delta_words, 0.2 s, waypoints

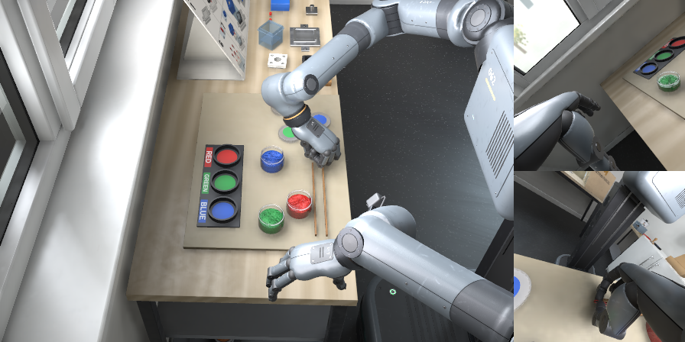R 150 1045 928, 0 100 -1, 86 0 -51, 0, tips 17 38 107, 24 51 108, 6 44 66, -13 41 58. L 88 907 518, -1 100 0, 100 1 -8, 96, tips 17 13 122, 29 -106 123, 6 -107 125, -18 -107 121. Camera 1818, 0 76 65, 100 0 0

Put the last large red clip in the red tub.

R up 12 tipaway 0t501504498i500497498m500500497r500500500 L right 0
